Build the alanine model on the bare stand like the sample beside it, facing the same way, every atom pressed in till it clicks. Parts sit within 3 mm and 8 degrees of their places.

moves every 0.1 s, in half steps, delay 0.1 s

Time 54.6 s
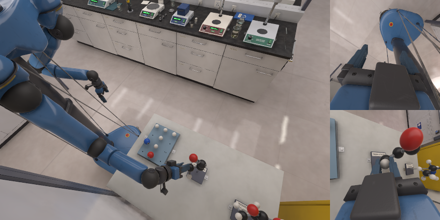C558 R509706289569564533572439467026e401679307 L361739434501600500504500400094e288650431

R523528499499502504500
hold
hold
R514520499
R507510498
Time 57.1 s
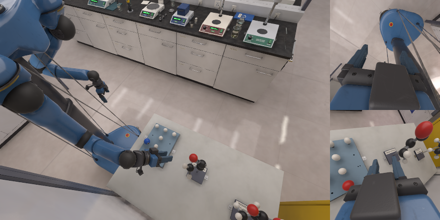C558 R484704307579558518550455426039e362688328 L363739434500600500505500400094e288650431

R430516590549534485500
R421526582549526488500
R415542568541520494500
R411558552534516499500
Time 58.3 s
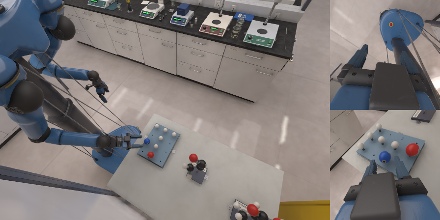C558 R444734334585550516519500402053e320675327 L362738433500600500504500400094e288650431

hold
hold
hold
hold
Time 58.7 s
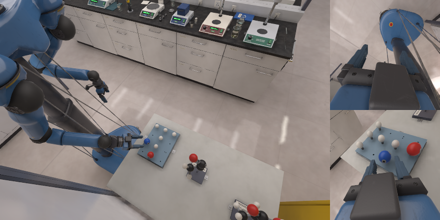C558 R444735334585550516519500402053e320675327 L363739433500600500504500400094e288650431

hold
R516508504
R530516506
R533518506
R531516504
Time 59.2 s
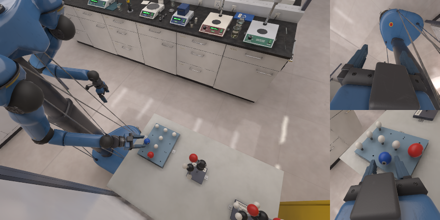C558 R448737335585550516519500402053e325678326 L362739433500600500505500400094e288650431

R524512503
R516508504500500500460
R506504503500500500460
R500502500500500500460
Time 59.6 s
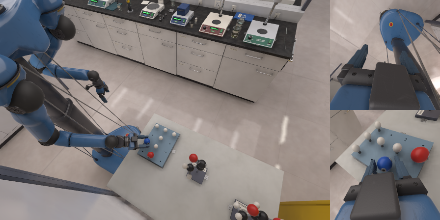C558 R453740336585550516519500402053e329680325 L363739433500600500504500400094e288650431

hold
R500500500500500500460
R500500500500500500490
R500498500500500500490
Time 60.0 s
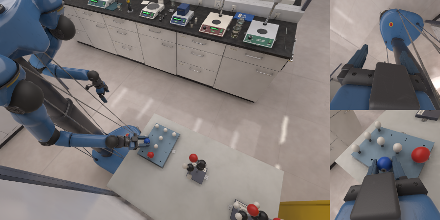C558 R453740336585550516519500402041e329680325 L363739433500600500504500400094e288650431

R500490500500500500490
R500480500
R500470500
R500462500497500500500
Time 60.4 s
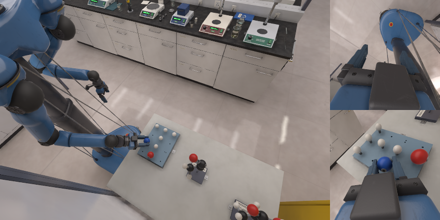C558 R453736336585550516519500402041e328679325 L363739433500600500504500400094e288650431

R504454496486496503500
R509446487473492508500
R512442475458494516500
R513440466450498522500
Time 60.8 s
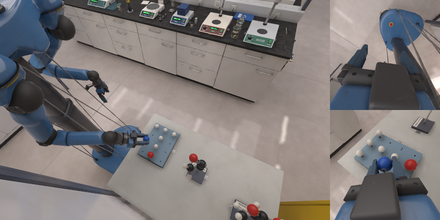C558 R454725333581558509524483404041e328679324 L362739433500600500504500400094e288650431

R513440466444504528500
R509444473442508531500
R505452483446510526500
R501462490451510520500
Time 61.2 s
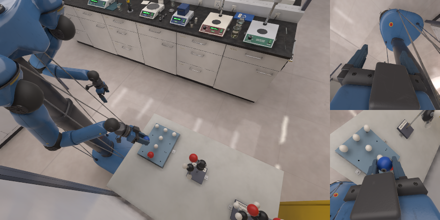C558 R456712327567571479527450417041e341684318 L363738433500600500505500400094e288650431

R500474494464506513500
R498484496476504508500
R497492497487502505500
hold
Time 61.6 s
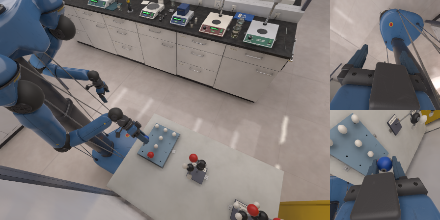C558 R456708326561570462528437428041e348686318 L363739434500600500504500400094e288650431

hold
hold
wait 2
R501500501
hold
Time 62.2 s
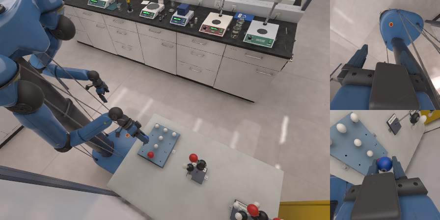C558 R456708326561570462528437428041e348686318 L363739433500600500504500400094e288650431

R500500500
hold
hold
B500502499
B501505496
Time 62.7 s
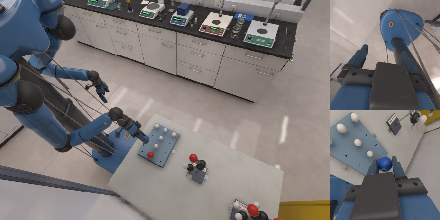C558 R456708326561570462528437428041e348686318 L363738434500600500504500400094e288650432

B502509491
B504513485
B505518480
B506523476
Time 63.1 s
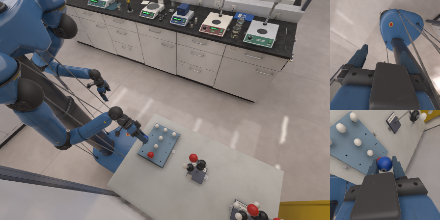C558 R455708327559570460525437426041e347686324 L366738438500600500500500400094e292650439

B507527471
B509531467
R501500501 B510534463
B511538458
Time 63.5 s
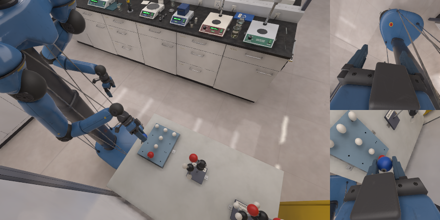C558 R452708330555570454517437424041e345686337 L375738449500600500490500400094e301650458

B512542454
B514546451
B515549447
B516552443
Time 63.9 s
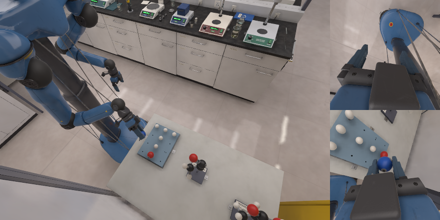C558 R449709334546570445504437423041e344686357 L393738466500600500473500404094e319650483

B516554440
B518556438
B519559436
B519561434
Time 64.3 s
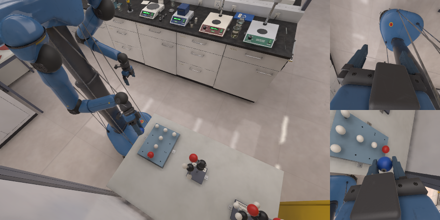C558 R446708340537570438491437423041e348686383 L414738478500600500458500409094e347650511

B519563431
B520564429
B521565428
B522566428
